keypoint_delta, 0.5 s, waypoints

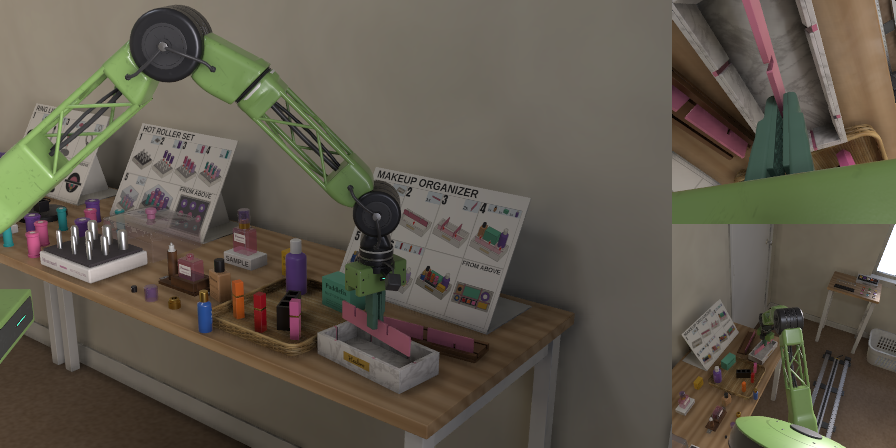R 74 670 1429, 0 100 0, -82 0 -57, 3. Base. Camera 745, 0 31 95, 100 0 0

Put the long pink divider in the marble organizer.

R498504496495500499505500501 B500500500
